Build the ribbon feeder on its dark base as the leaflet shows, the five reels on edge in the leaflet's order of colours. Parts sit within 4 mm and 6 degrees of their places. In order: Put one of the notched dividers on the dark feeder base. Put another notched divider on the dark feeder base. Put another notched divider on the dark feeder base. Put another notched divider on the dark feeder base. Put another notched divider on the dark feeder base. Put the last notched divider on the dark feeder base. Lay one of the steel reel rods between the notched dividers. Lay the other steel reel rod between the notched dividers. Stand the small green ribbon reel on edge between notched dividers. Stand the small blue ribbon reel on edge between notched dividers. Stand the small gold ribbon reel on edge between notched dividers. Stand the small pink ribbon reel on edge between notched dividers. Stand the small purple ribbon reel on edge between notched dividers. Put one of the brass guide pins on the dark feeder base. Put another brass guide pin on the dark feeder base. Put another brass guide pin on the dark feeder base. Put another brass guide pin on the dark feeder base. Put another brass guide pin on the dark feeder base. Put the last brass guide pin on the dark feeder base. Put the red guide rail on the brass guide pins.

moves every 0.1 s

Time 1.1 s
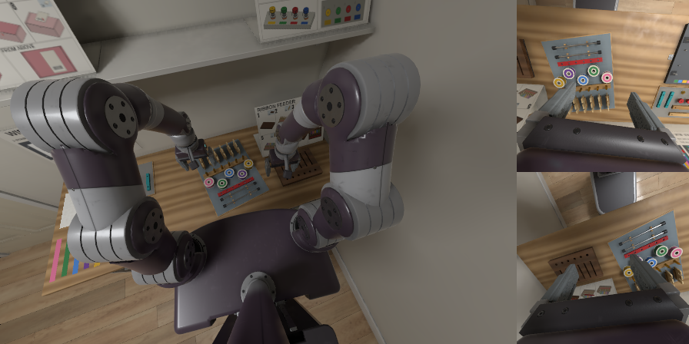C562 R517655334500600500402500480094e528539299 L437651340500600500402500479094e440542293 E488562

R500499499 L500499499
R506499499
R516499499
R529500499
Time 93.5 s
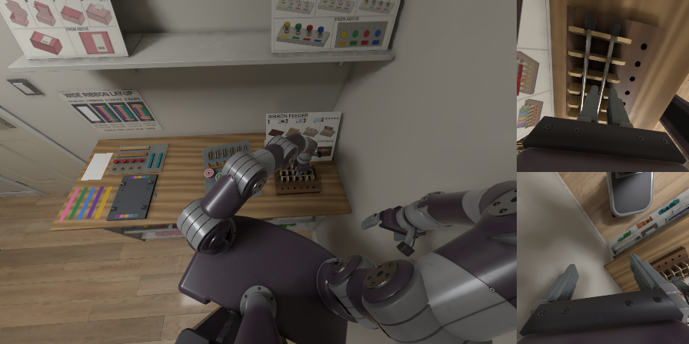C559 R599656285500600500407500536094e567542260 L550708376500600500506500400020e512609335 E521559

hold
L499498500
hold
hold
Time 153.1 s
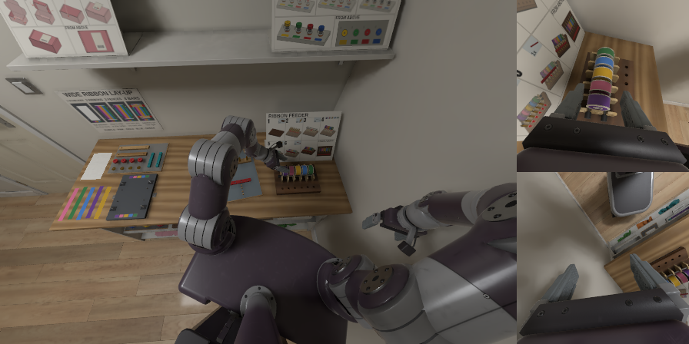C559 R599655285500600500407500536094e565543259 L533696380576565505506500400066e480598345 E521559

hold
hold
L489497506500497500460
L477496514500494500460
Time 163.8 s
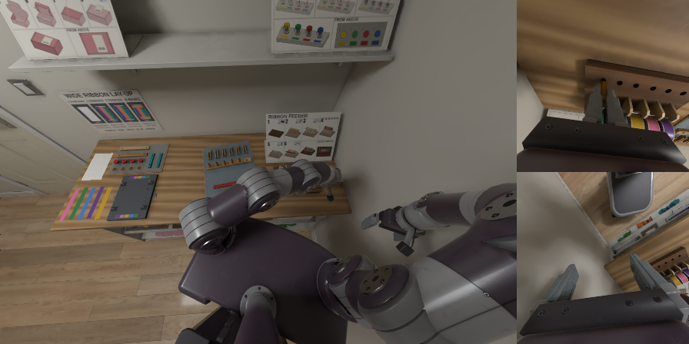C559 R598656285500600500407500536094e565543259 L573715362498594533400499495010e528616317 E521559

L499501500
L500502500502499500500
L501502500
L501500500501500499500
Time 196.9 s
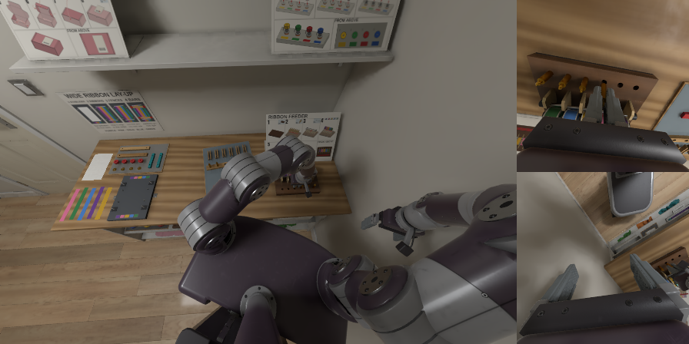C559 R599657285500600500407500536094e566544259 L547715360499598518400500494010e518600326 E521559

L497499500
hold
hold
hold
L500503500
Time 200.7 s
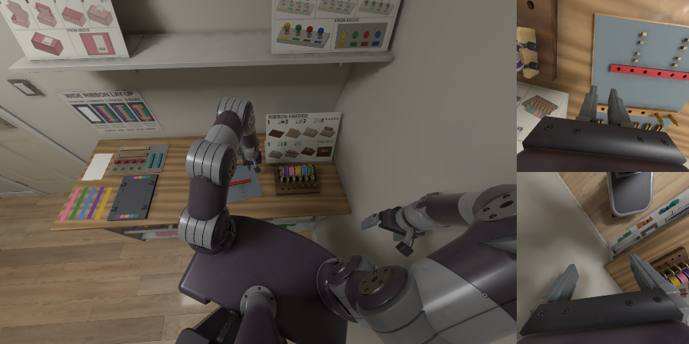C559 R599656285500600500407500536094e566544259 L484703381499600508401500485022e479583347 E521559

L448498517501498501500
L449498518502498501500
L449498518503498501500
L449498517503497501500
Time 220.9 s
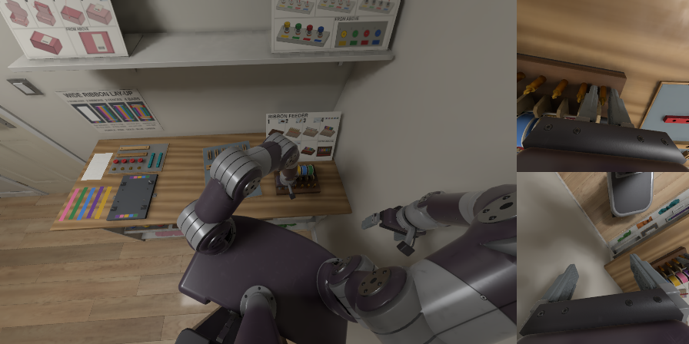C559 R599656285500600500407500536094e565544259 L529720360499599517400500494022e509600329 E521559

hold
L499494499
L499486499
L499479499
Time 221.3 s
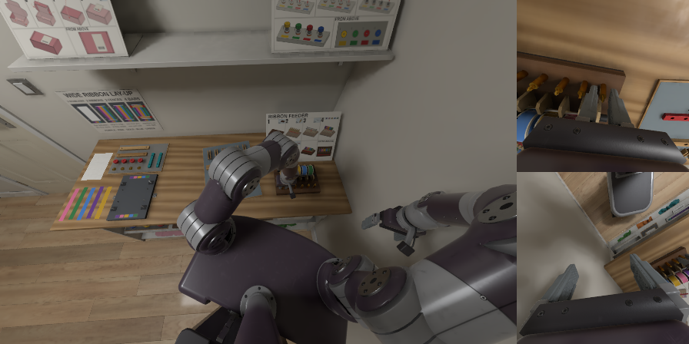C559 R599656285500600500407500536094e565544259 L529718360499598517400500494022e509598328 E521559

L499475499
L499476500
L499480500
L499487499500500501500
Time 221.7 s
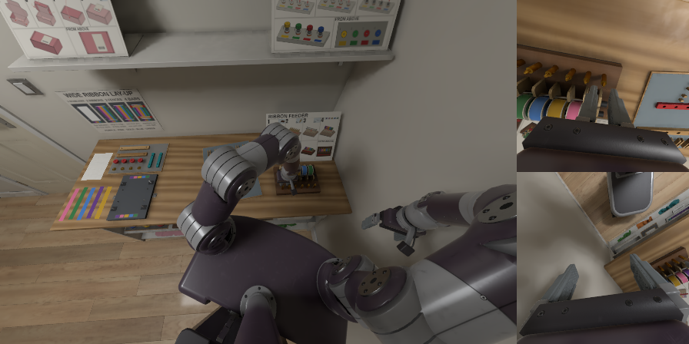C559 R599656285500600500407500536094e565544259 L529707360499598518400500495022e508589327 E521559

hold
hold
hold
L490499501500494499512
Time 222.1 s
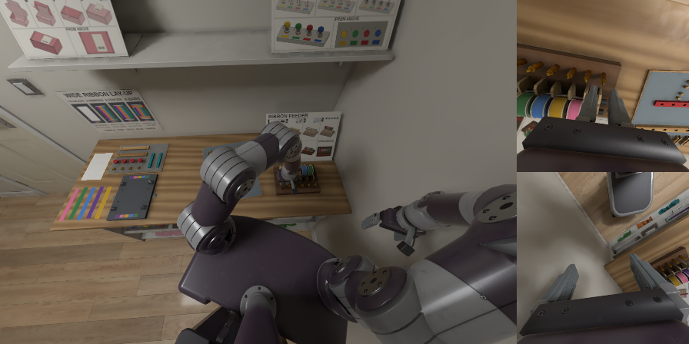C559 R599656285500600500407500536094e565544259 L529706360498598518400499494022e508588327 E521559

L479500502499486498500
L468501503499479498500
L460501504499474498500
L457501504498472498500
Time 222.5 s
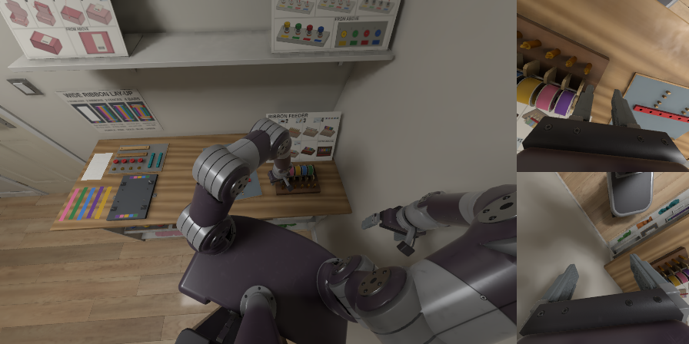C559 R599656285500600500407500536094e565544259 L519707361497599516405502470034e500587329 E521559

L457501505498471498500
L457501505498471498500
L457501505498471497500
L456502504499471498500
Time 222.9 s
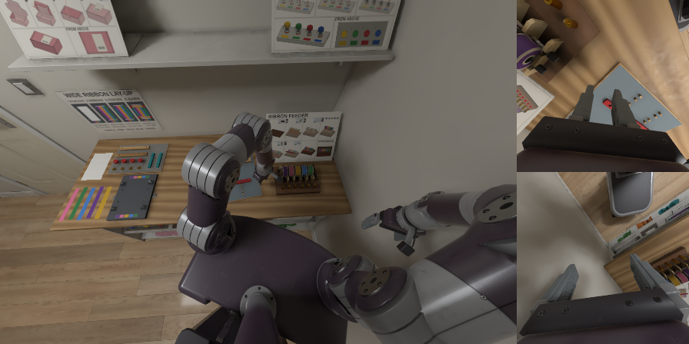C559 R599656285500600500407500536094e565544259 L497707364496599510431504428034e488586335 E521559

L457502505499471498500
L457502505498471498500
Re500501500 L457502505498471498500e471500515
L458502505499471498500
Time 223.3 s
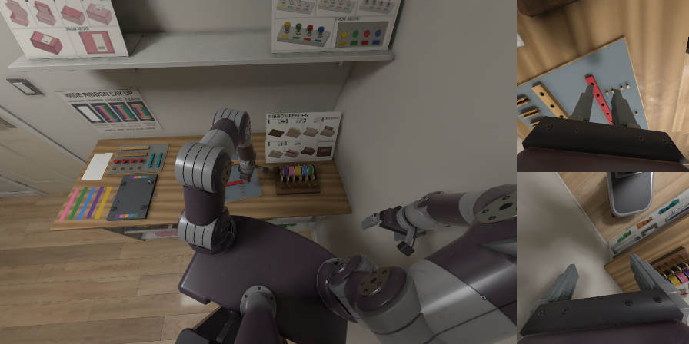C559 R599656285500600500407500536094e565544259 L478709366496600505470504405034e475586340 E521559

L458502505499472498500
L458502505498472498500
L461504505498473498500
L473511504499481499500
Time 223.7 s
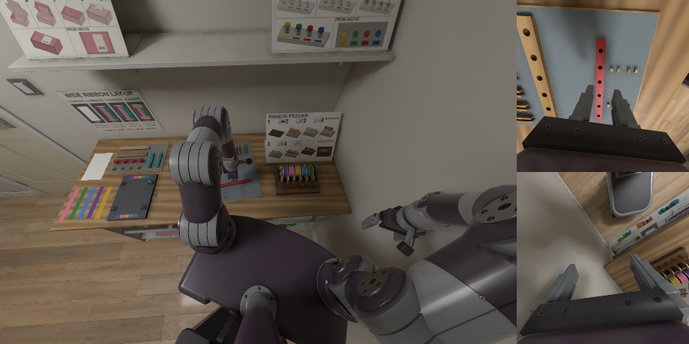C559 R599656285500600500407500536094e565544259 L463710368499600501508502400034e461588344 E521559

L485517502500490500500
L494518501
L499514500
L500507499
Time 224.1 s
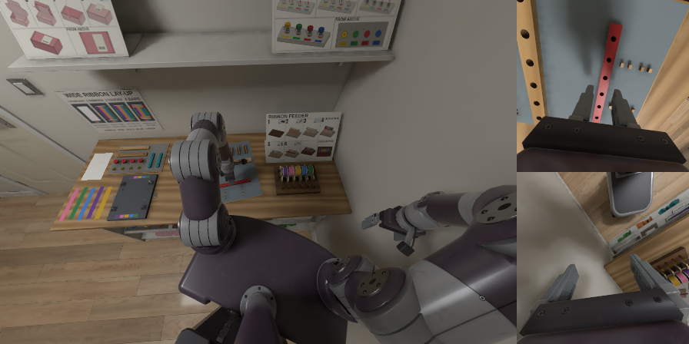C559 R599656285500600500407500536094e565544258 L457718369500600501522501402034e458595346 E521559

hold
hold
hold
hold
hold
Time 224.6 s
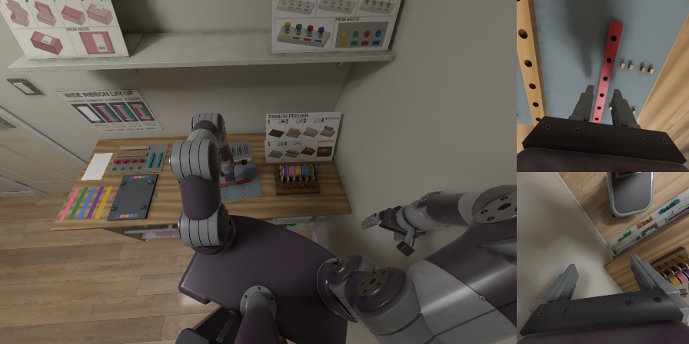C559 R599656285500600500407500536094e565544259 L457719369499600501522501402034e458595347 E521559

L501499499
hold
hold
hold
L500509498499500500500
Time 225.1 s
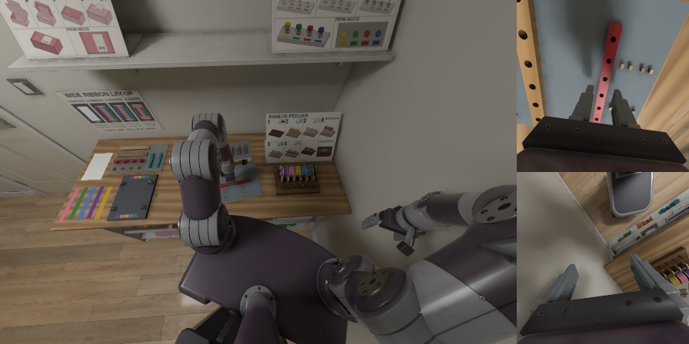C559 R599656285500600500407500536094e565544259 L457719369499600501522501402034e459595347 E521559

L500519498
L499520499
L499515499
L500507499
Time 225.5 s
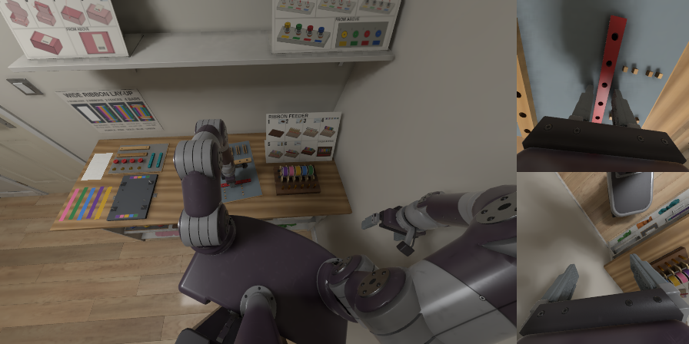C559 R599656285500600500407500536094e565544258 L457727368499600499522500402034e458603348 E521559

hold
hold
hold
L500499499500500500466
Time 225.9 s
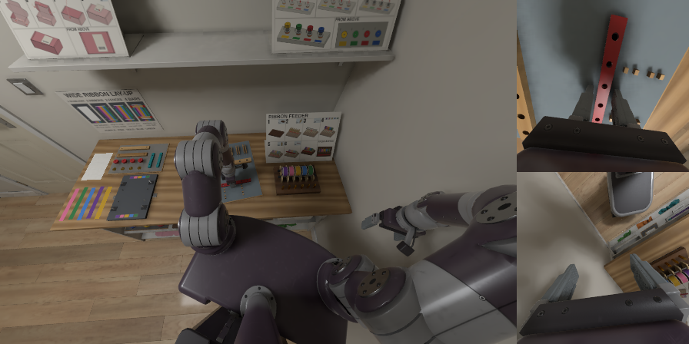C559 R599656285500600500407500536094e565544259 L457728369499600500522500402034e458604348 E521559

hold
hold
hold
L500497499
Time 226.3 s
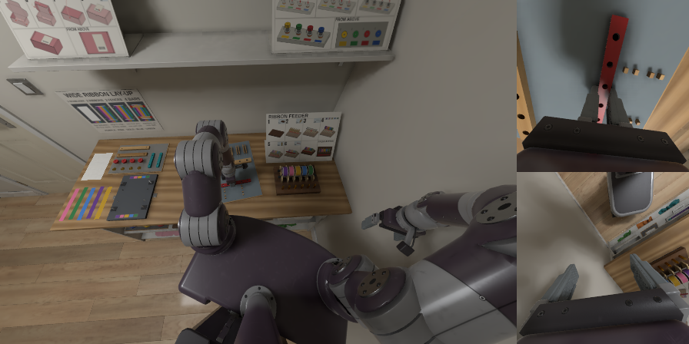C559 R599656285500600500407500536094e565544258 L457727368499600500522500402019e459604348 E521559

L501488499
L506478499
L521474497500501500500
L536476496500502500500
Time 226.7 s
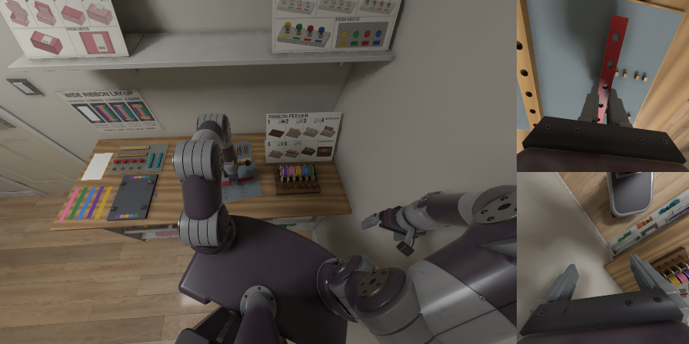C559 R599656285500600500407500536094e566544258 L464718368499600501521501402019e462596347 E521559

L546481495
L551485494499502499500
L552487494499503499500
L552488494500503499500
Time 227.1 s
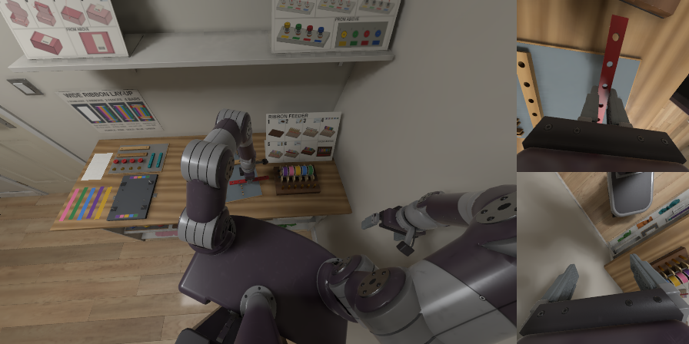C559 R599656285500600499407500536094e565544258 L485712366499600500517501401019e477590343 E521559

L552488494500503499500
L552489494500503499500
L553489494499503499500
L552490494499502499500
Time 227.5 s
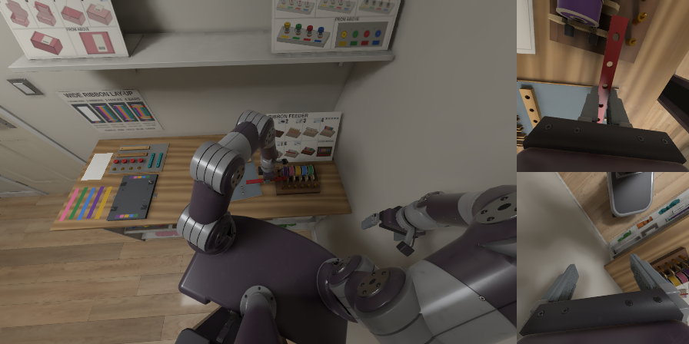C559 R599656285500600500407500536094e565544259 L508707364499600500513500401019e493587338 E521559

L552491494500502499500
L553491495500503499500
L553492495500503499500
L554492495500503499500
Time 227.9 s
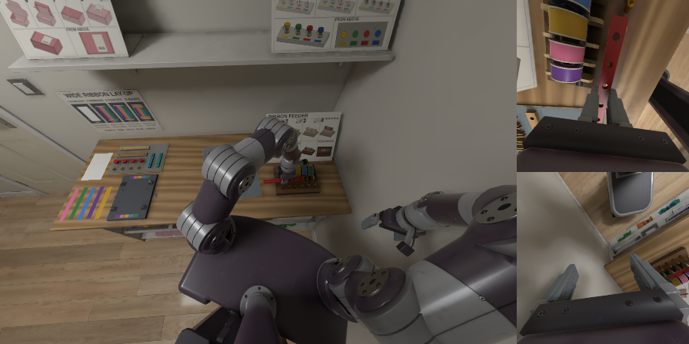C559 R599656285500600500407500536094e565544259 L532704361499600501509501400019e505588332 E521559

L553493495500502499500
L549495495500502499500
L536504496500502499500
L520514497
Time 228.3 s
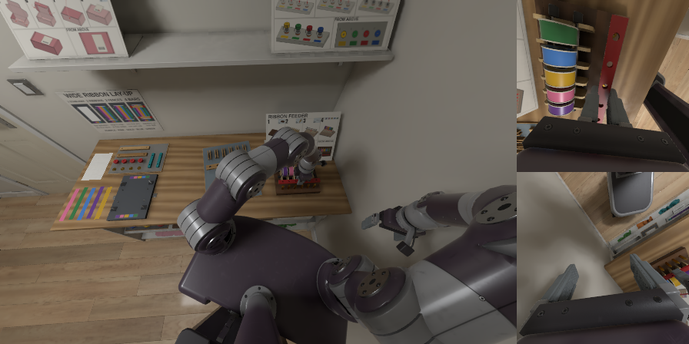C559 R598656285500600500407500536094e564544259 L550704360498600500506500400019e515594328 E521559

L508517499
L502514500
L499508500
hold
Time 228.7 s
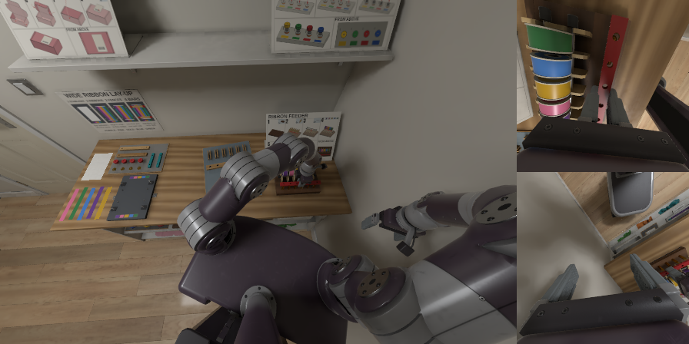C559 R599656285500600500407500536094e565544258 L552709360499600500506500400019e517601328 E521559

hold
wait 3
L498499499
hold
L498499500
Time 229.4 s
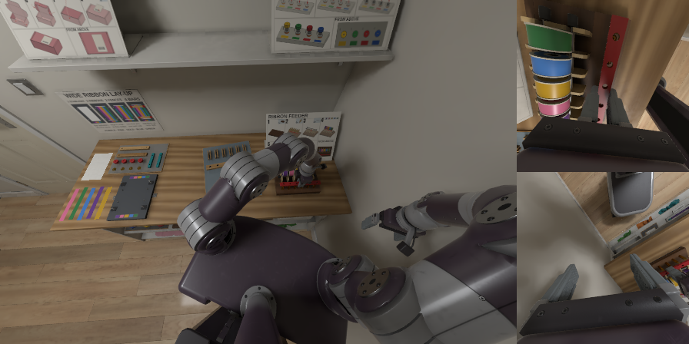C559 R599656285500600500407500536094e565544259 L551709360499600500506500400019e517600328 E521559

hold
hold
L499502499
L498506499
L498507500
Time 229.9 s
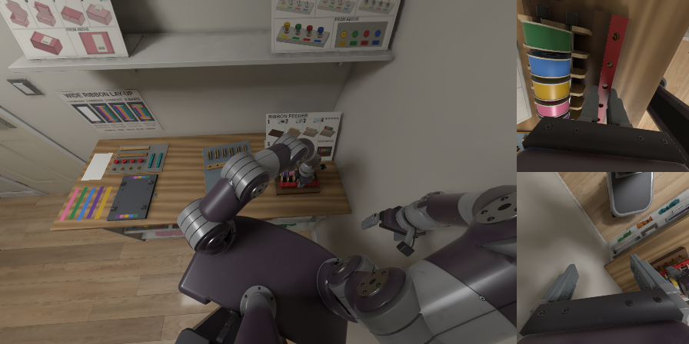C559 R599656285500600500407500536094e565544259 L551711360499600500506500400019e517602329 E521559

L499506500
L499507500
L499507500
L499505499
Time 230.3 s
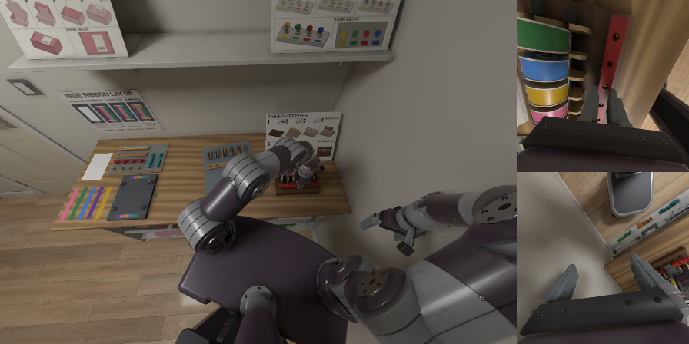C559 R599656285500600500407500536094e565544259 L551715360499600500506500400019e517605329 E521559

hold
hold
hold
L499499500499500500515
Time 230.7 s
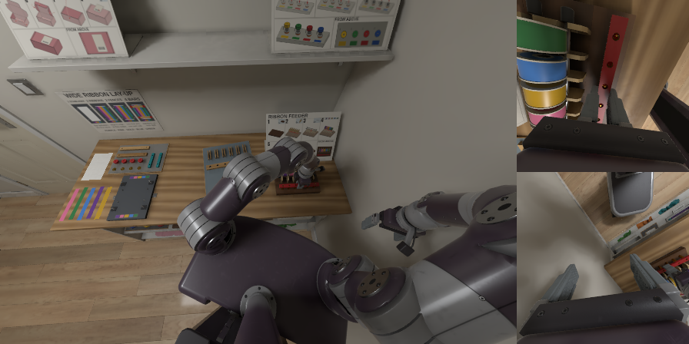C559 R599656285500600500407500536094e565544259 L551715360499600500506500400020e517605329 E521559

hold
hold
L498499499
L498493499
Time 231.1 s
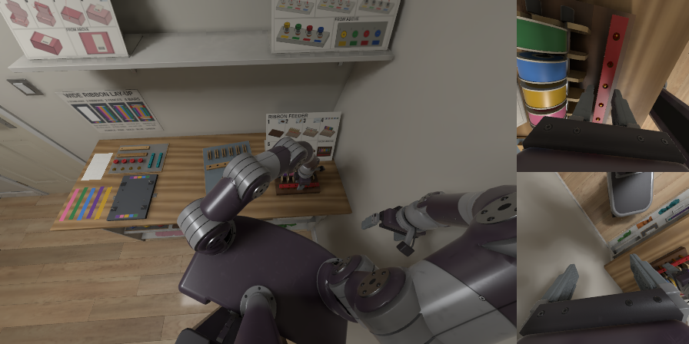C559 R599656285500600500407500536094e565544258 L551715360499600499506499400034e517606329 E521559

L499483499
L500474495
L500467487
L500465478
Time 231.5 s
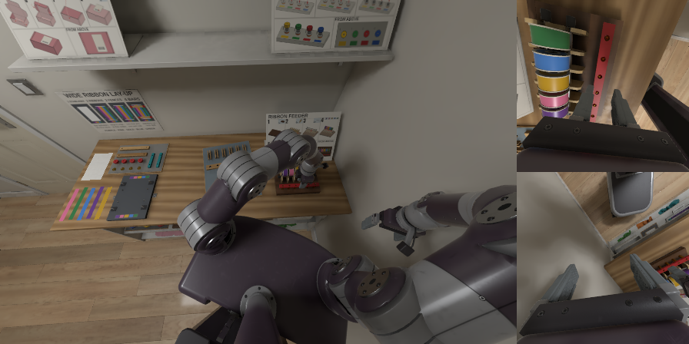C559 R599656285500600500407500536094e565544258 L551703356500600500506500400034e516595327 E521559

L500468471500501500500
L499475471
L499482477
L500489486
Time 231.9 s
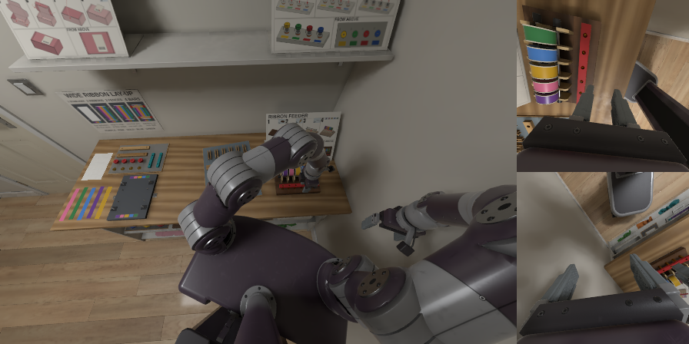C559 R599656285500600500407500536094e565544259 L552693346500600501505501400034e516583320 E521559

hold
hold
L498499499
hold
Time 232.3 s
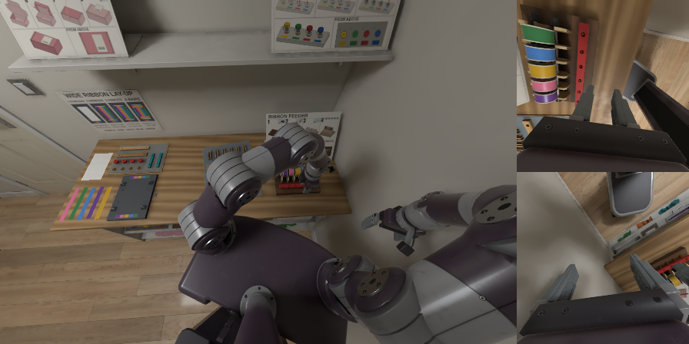C559 R599656285500600500407500536094e565544259 L552692345499600500505500400034e516582319 E521559

hold
hold
hold
hold
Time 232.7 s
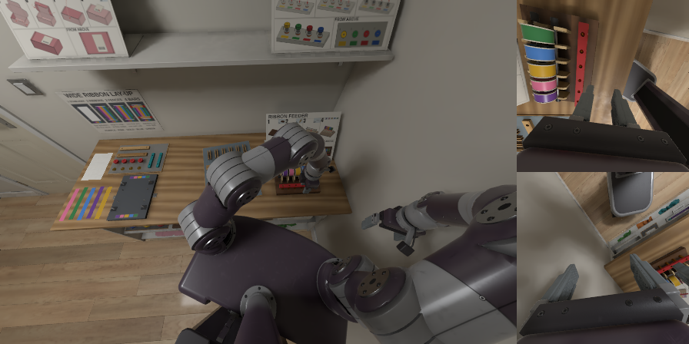C559 R599656285500600500407500536094e565544259 L552692345499600500505500400034e516582319 E521559

hold
hold
hold
hold
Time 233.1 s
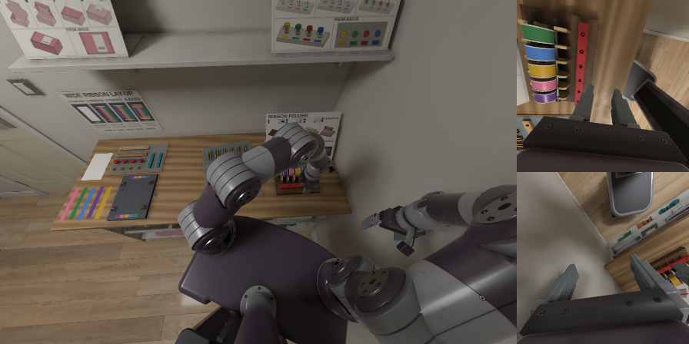C559 R599656285500600500407500536094e565544259 L552692345499600500505500400034e516582319 E521559

done
